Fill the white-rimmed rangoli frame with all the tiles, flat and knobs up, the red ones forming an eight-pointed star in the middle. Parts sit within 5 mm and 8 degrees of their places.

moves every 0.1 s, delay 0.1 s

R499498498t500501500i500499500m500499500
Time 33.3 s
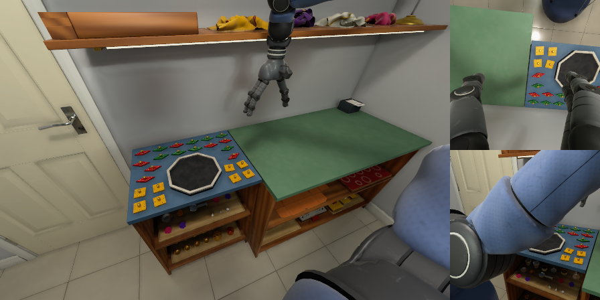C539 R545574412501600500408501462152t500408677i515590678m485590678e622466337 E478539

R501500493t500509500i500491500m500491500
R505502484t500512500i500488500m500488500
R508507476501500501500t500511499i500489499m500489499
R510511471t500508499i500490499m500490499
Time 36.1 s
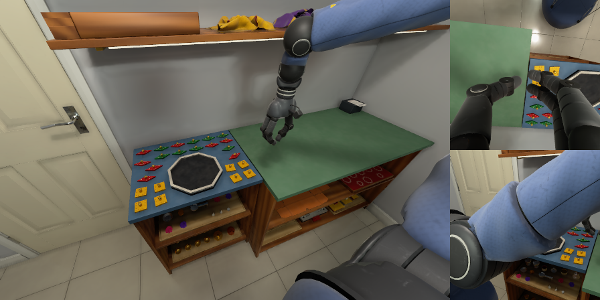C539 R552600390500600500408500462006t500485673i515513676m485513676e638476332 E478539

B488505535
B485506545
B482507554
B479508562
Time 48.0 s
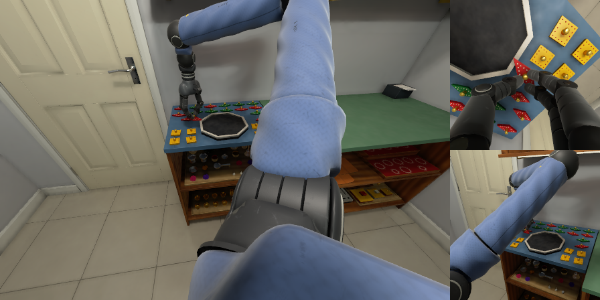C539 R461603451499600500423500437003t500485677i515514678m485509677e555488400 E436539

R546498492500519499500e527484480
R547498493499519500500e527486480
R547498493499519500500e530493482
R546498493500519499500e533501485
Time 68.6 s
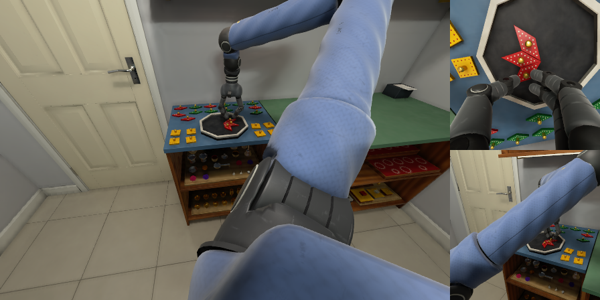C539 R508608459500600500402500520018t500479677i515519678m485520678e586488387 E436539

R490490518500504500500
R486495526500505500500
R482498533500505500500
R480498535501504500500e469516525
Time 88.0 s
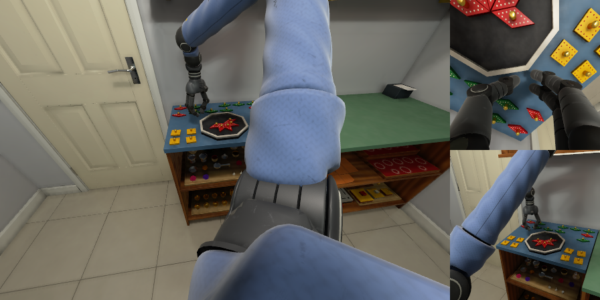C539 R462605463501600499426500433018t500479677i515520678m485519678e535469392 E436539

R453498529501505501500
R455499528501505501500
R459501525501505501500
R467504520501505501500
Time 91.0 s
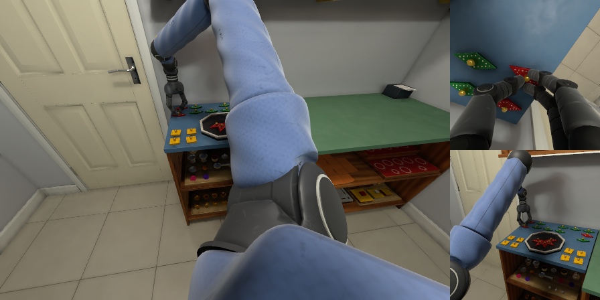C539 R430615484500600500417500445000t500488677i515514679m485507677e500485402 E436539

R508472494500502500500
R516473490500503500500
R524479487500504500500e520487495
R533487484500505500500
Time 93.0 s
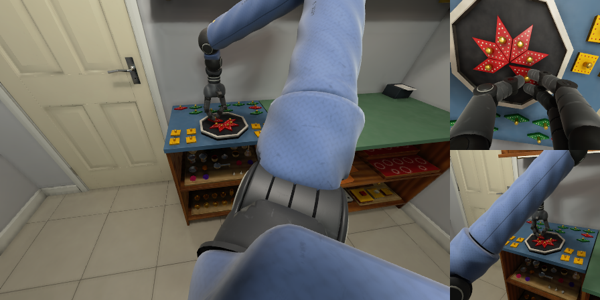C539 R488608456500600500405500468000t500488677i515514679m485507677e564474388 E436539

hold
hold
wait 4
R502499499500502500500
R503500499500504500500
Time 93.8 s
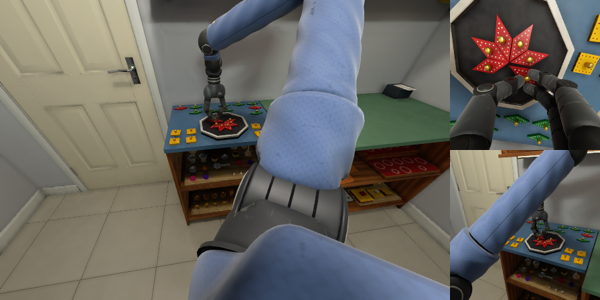C539 R488609456500600500405500469000t500488677i515514679m485507677e564475389 E436539

R502503499
R501504499
R500504498
R500503497
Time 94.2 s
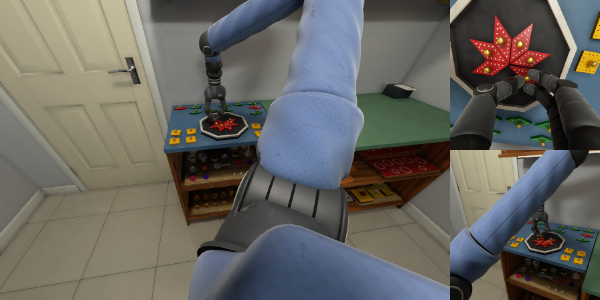C539 R488611456500600500404500471000t500488677i515514679m485507677e565476390 E436539

R500502496
R501501497
R501500498
hold
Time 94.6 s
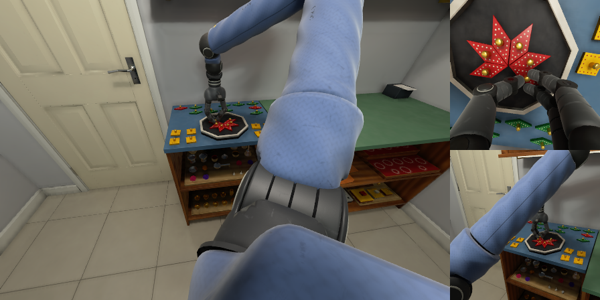C539 R488612455500600500404500471000t500488677i515514679m485507677e565477390 E436539

hold
Rt500501500i500497499
Rt500499500i500499500
R500498498t500498500i500502500m500502500
Rt500497500i500503500m500503500
Rt500496500i500504500m500505500
Rt500495500i500505500m500507501
Rt500495500i500503500m500506501
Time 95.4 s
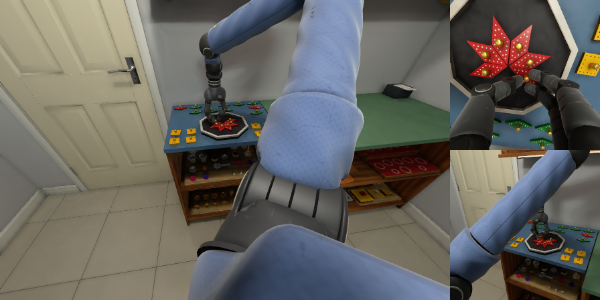C539 R488612455500600499404500471007t500484677i515517679m485511677e565477390 E436539

Rt500498500m500505501
Rm500503500
Ri500499500
Ri500498500
R501497499i500498499
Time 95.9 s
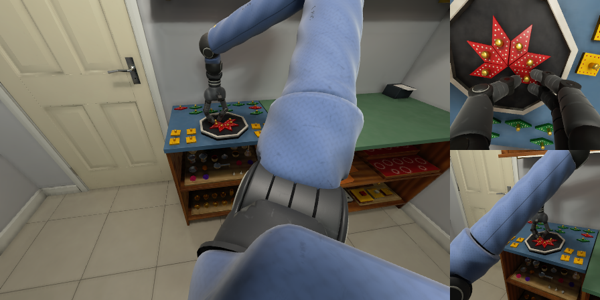C539 R488612455500600500404500471014t500481677i515519679m485517678e565477390 E436539

R501494499t500498500i500501499m500503500
R500490499
R498486500500502500500i500502500m500502500
R496484502500504500500
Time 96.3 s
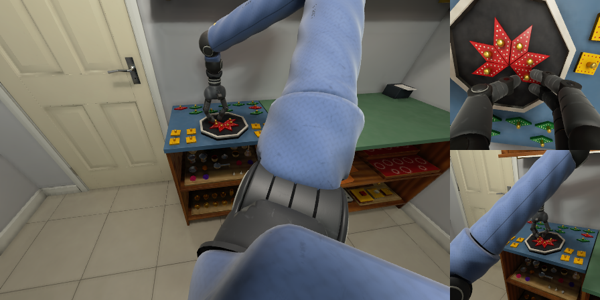C539 R488610455500600500404500472017t500479677i515519678m485519678e565476389 E436539

R491486508500506500500
R484491514500509500500e482504510
R476496520500511500500e473508515
R469498527501512500500e465511519
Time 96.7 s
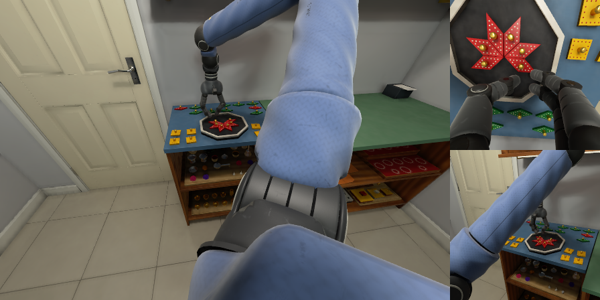C539 R483605460500600499402500482018t500479677i515519678m485519678e561475390 E436539

R465498530501512500500e464518523
R465498530500512501500
R466498530500512501500
R465498530501511501500
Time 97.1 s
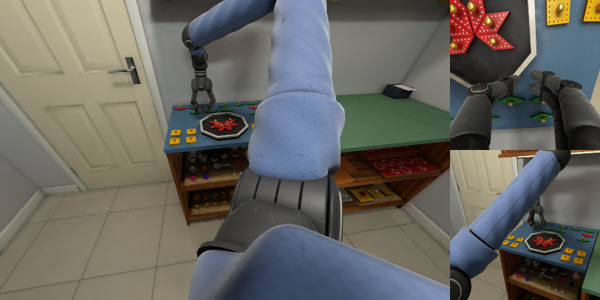C539 R469606473500600499400500500018t500479677i515519678m485519678e546480398 E436539

R464498530501511501500e448508510
R464498531501511501500e442505506
R463496531501511500500
R464497532502511500500
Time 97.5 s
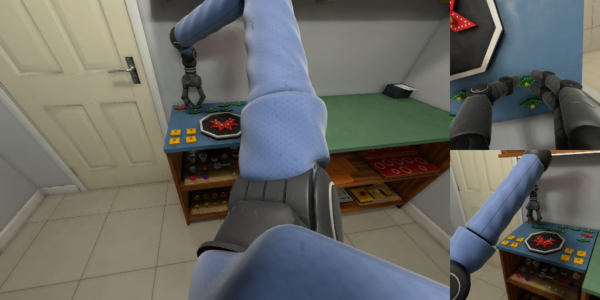C539 R453605486501600499401501516018t500479677i515519678m485519678e524482402 E436539

R464498532502511501500
R465499531501512501500e445525506
R466500529501512501500
R471504524501511501500
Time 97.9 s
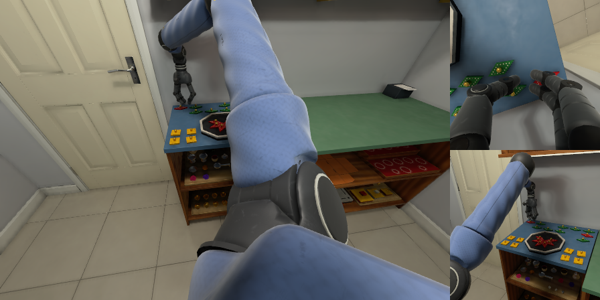C539 R438606500501600499406501533018t500479677i515519678m485519678e501489404 E436539

R480509518501511501500
R488509511501509501500
R494506505501505500500
R497502501501502500500
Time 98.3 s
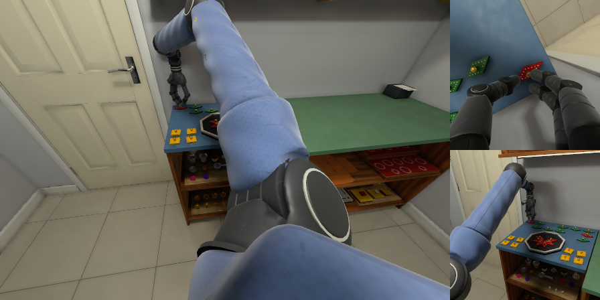C540 R431610507500600499411501546018t500479677i515519678m485519678e487500405 E436539

hold
hold
R501498499
hold
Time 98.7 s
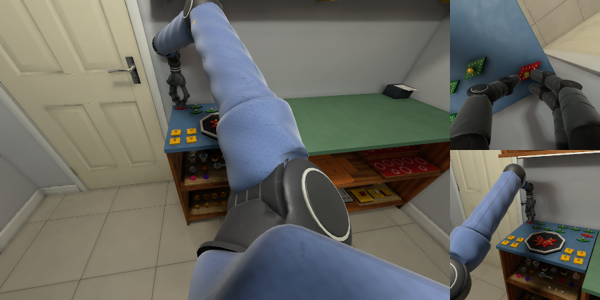C539 R430610508500600499412501547018t500479677i515519678m485519678e485501406 E436539

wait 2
R500503499
R499508499501501500500t500505500i500496500m500496500
R500509499t500506500m500495500
R501507498t500506500i500495500m500495500
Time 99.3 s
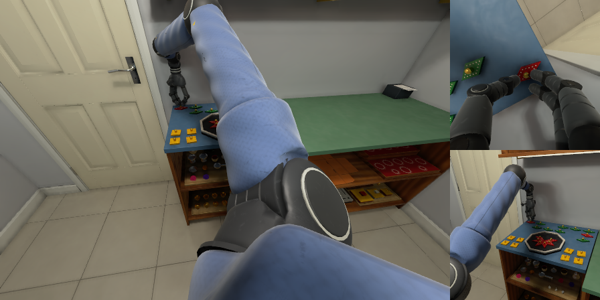C539 R429612508500600500412500547016t500480677i515519678m485519678e485502406 E436539

R501503498t500506500i500495500m500495500
R500500498t500506500i500495500m500495500
R500500499t500501500i500501500m500495500
R500501499t500500499i500501500m500495500
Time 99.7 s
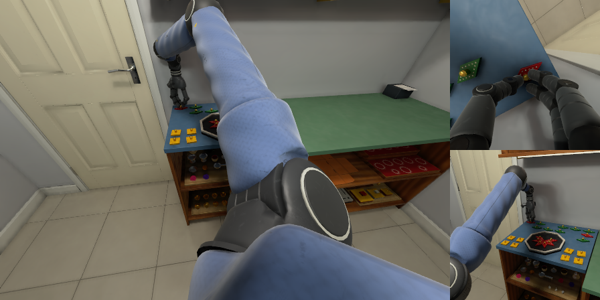C539 R430615508500600500412500548005t500487678i515515679m485513678e486503407 E436539

R500502499t500504498i500497499m500499499
R500502499t500505499i500495499m500499499
hold
R500502499
hold
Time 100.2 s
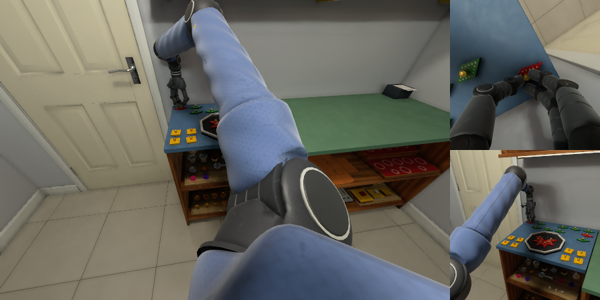C539 R429615508500600500412500548002t500488677i515515679m485509677e485504407 E436539

hold
R500496499
R501489498500499501500
R504479496500497501500
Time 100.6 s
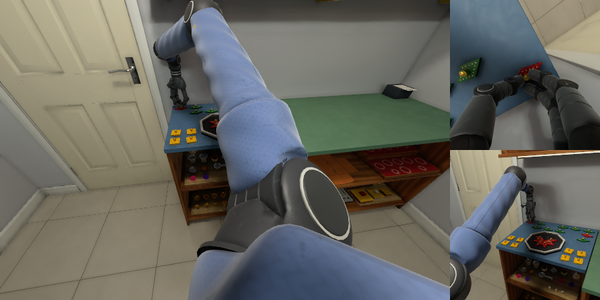C539 R429615508501600500412501548002t500488677i515515679m485509677e485504407 E436539

R509471493500493500500
R516473488500489500500
R524480483500486500500
R535487479500485500500
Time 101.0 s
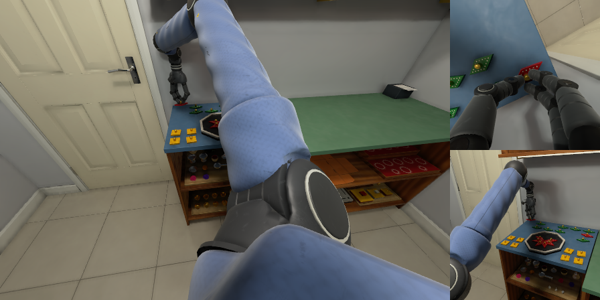C539 R433606506500600500408500539001t500488677i515516679m485509677e490496405 E436539

R540491476500484500500e545481498
R543495473500484500500e551490502
R543497472500484499500e551494501
R543498473500485499500
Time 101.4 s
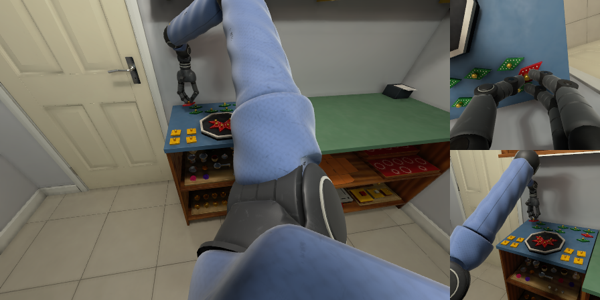C539 R448603496499600501401499517001t500488677i515516679m485509677e512486403 E436539

R543498473499485499500
R543498472499485499500e538488490
R544497472499484499500e535485487
R545497472500484499500e536486486
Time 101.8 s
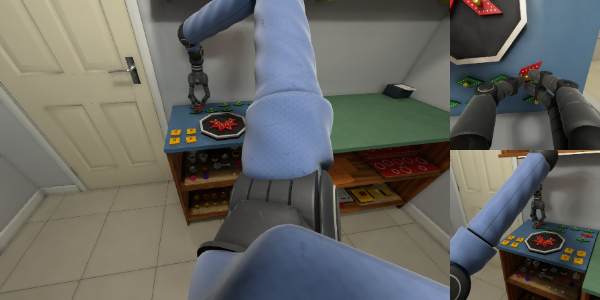C539 R466603485499600501400499494001t500488677i515516679m485509677e534480400 E436539

R546498472500485499500e538489485
R546499472499485499500
R544498473499484499500
R540498475499483499500
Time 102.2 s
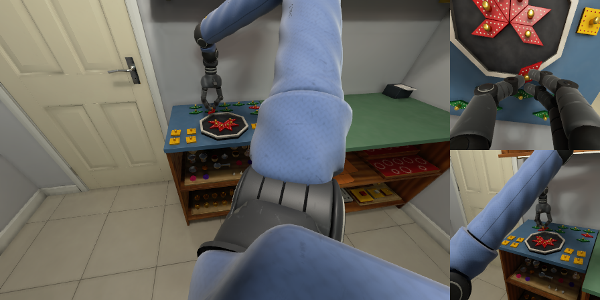C539 R485603474499600501404500471001t500488677i515516679m485509677e553474392 E436539

R532500480500484499500
R522504486500486499500t500503499i500494498
R513508491499490499500
R507511495499495499500
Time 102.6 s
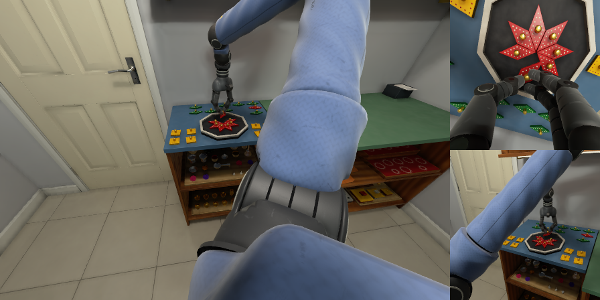C539 R498604466499600501413500450001t500488677i515516679m485509677e564470385 E436539

R503509497500498500500
R501505498e497504505
R501501499
hold
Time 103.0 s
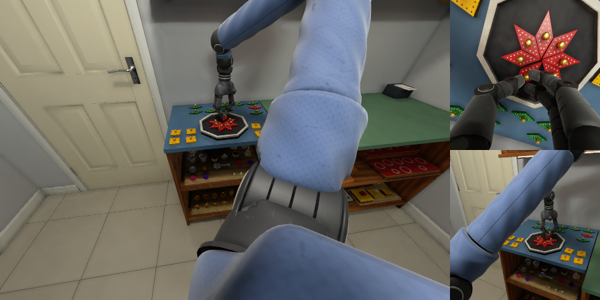C539 R500609464500600500416500446002t500488677i515515679m485509677e564471385 E436539

hold
hold
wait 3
R500499499500501500500
R501500499500503500500
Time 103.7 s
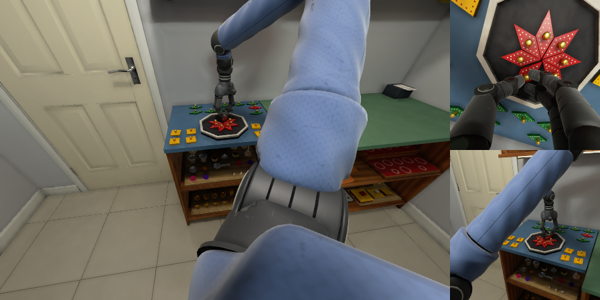C539 R500609464500600500416500446002t500488677i515515679m485509677e564471386 E436539

R501502499
R501503499
R501504498
R501503497
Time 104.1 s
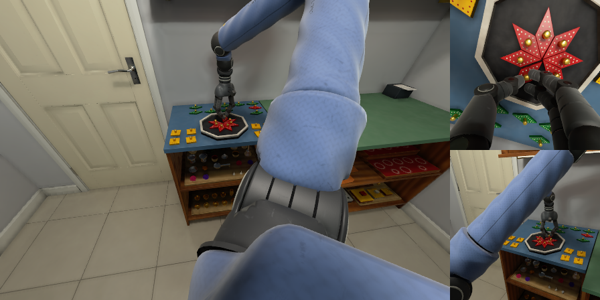C539 R500611465500600500415500448002t500488677i515515679m485509677e564472386 E436539

R501502497
R501501498
hold
hold
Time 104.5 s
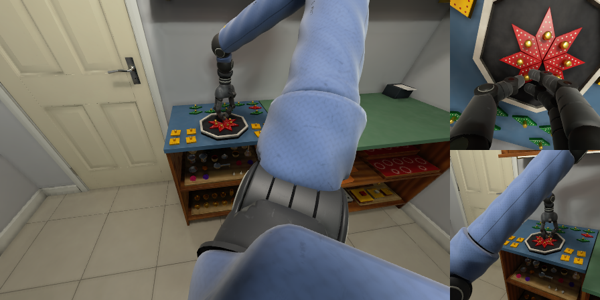C539 R500612464500600500415500448001t500488677i515515679m485509677e565473387 E436539

hold
Rt500501499i500497499
Rt500499500i500499500
R500498498t500498500i500502500m500502500
Rt500497500i500503500m500503500
Rt500496500i500504500m500505500
Rt500494500i500505500m500506501
Ri500503499
Rt500498499i500501499
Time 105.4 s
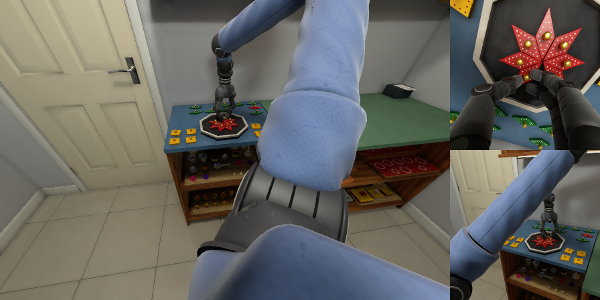C539 R500612464500600500415500448011t500483677i515519679m485513677e565473387 E436539

Ri500498499m500502500
Ri500497500
Ri500497500
R501497499
R501494499t500498500i500501500m500503500
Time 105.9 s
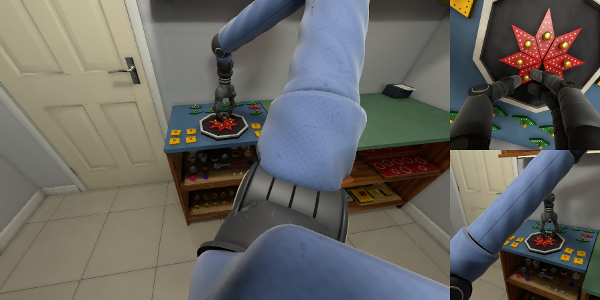C539 R500612464500600500415500448014t500481676i515518678m485517678e565473387 E436539

R500490499i500502500
R502486500500501500500
R505484502500503500500
R510486508500505500500
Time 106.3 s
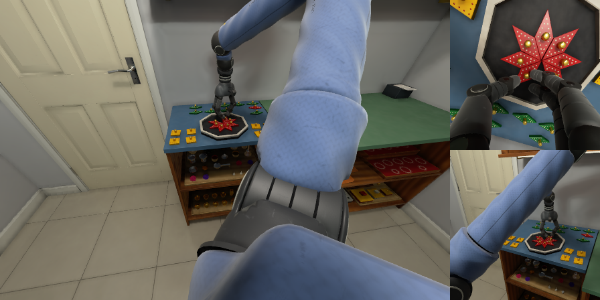C539 R501609464500600500414500448017t500479676i515519678m485519678e565471386 E436539

R517490514500507500500
R524495521500509500500
R531497528500510500500
R537498532500510500500
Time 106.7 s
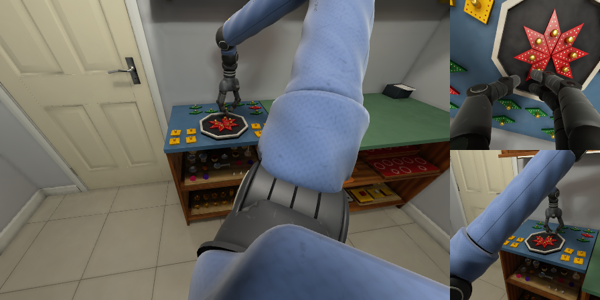C539 R507605470500600500410499457018t500479676i515520678m485520678e567471385 E436539

R540498534501510500500e498512510
R541499535501510499500
R541498535501510499500
R541498536501510499500
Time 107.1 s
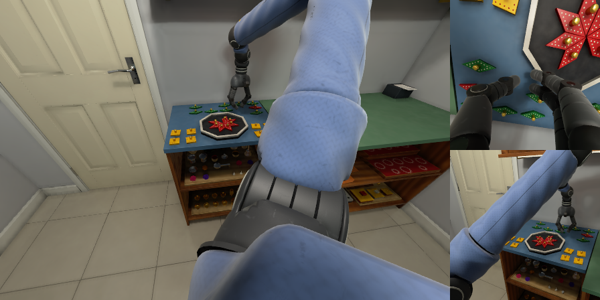C539 R523605485499600499404499471018t500479676i515520678m485520678e567475388 E436539

R542498536501510500500
R539500534501511500500
R536501532501511499500
R530505525501510499500
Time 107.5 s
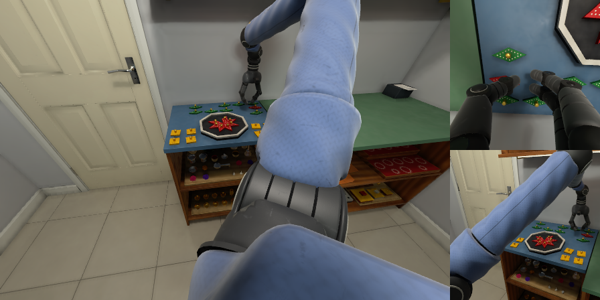C539 R542605502499600499401499488018t500479676i515520678m485520678e565485395 E436539

R522509518501508499500
R514511510501506499500
R507507505501504499500
R503503501
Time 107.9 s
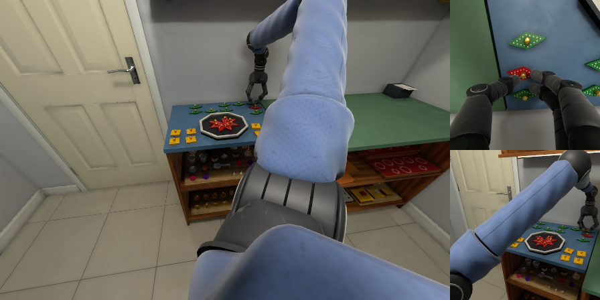C539 R550609509500600499400500498018t500479676i515520678m485520678e564490398 E436539

R502500500500501500500
hold
hold
hold
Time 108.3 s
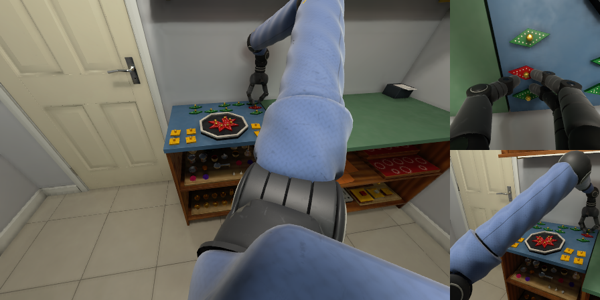C539 R551611510500600499400500500018t500479676i515520678m485520678e564491399 E436539

hold
hold
R499503499
R499507499501501500500t500504500i500495500m500496500
R500509499t500505500m500495500
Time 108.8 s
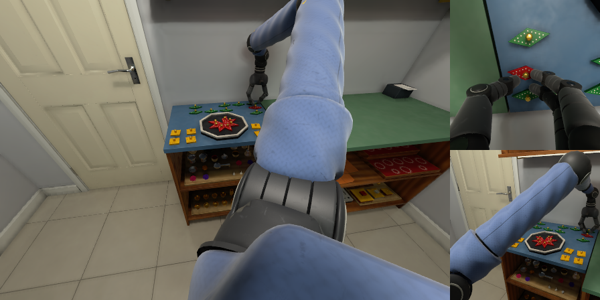C539 R551612510500600499400500500018t500479676i515519678m485519678e564492400 E436539

R500506498i500495500m500495500
R500504498t500505500i500494500m500495500
Rt500505500i500495500m500495500
R500501498t500505500i500494500m500495500
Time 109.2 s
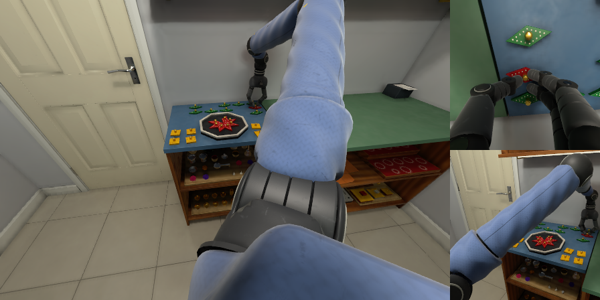C539 R551615510500600500400500501006t500485677i515513679m485514678e565494400 E436539

R500501498t500499500i500500499m500495500
R500502499t500502500i500497499m500499500
R501502499t500504498i500496498m500499499
hold
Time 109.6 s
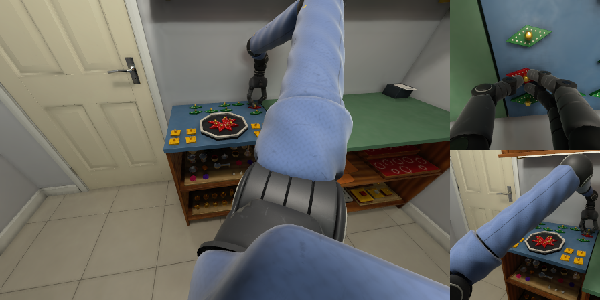C539 R551615510500600500400500501003t500486677i515513679m485509678e565494400 E436539

hold
hold
R500495499
R500488498
R497478496500503500500
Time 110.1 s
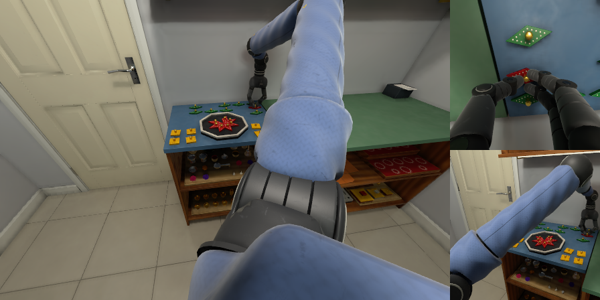C539 R551615510500600500400500501002t500487676i515513679m485509677e565494400 E436539

R494472492500506500500
R487473487500510500500
R480480482500513500500e500493496
R473488476499515500500e504495495
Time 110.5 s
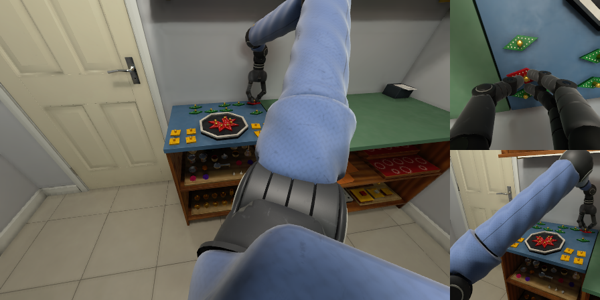C539 R545604506500600500401500515002t500487676i515513679m485509677e567487396 E436539

R467492471499516501500e508498496
R464495468499516501500e511501496
R462497466500516500500e511503497
R461498465500516500500e509505499
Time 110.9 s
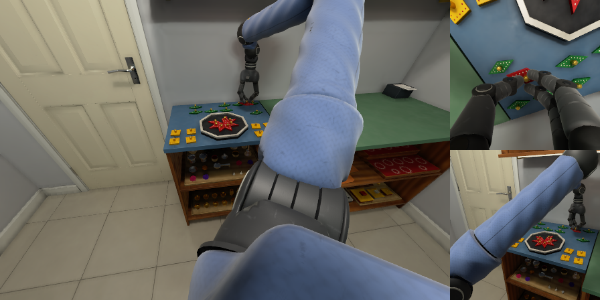C539 R533603495500600500406500535002t500487676i515513679m485509677e571485393 E436539

R461499466499516501500e507507501
R460499466499516501500
R461499466499517501500
R461498465499517501500
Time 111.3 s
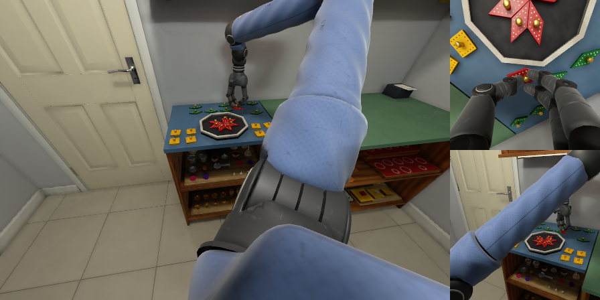C539 R516603481500600501417500556002t500487676i515513679m485509677e576486391 E436539

R462498465499516501500e498507506
R464498468499516500500e489496503
R468499472499516500500e487494502
R475502478499514501500e493503505
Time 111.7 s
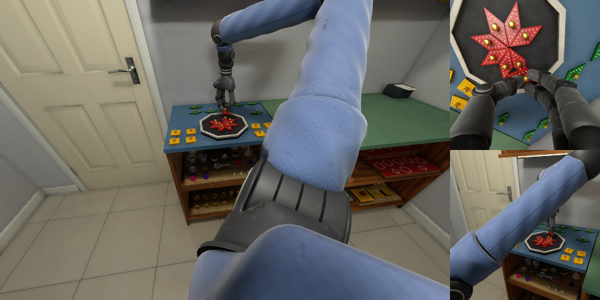C539 R500603468501600501433500574002t500487676i515513679m485509677e576486391 E436539

R484505485499512501500e499510507
R491509491499508501500
R495511495500505501500
R498508497500502501500
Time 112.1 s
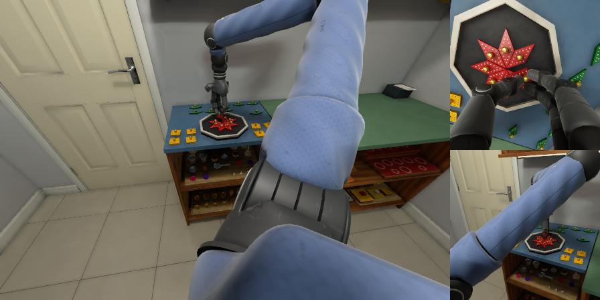C539 R494606462500600500445500584002t500487676i515513679m485509677e574487393 E436539

R500504498
hold
R501500499
hold
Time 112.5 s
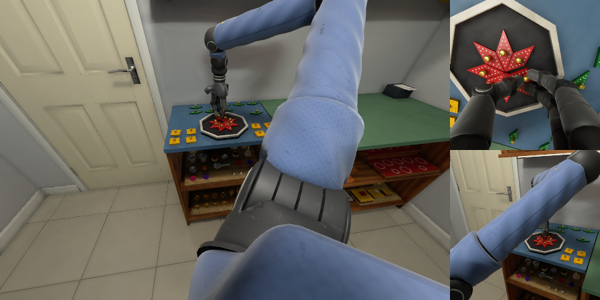C539 R493608462500600500446500584002t500487676i515513679m485509677e575489394 E436539

hold
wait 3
R498498498500502500500
R497498498500503500500
R498499498
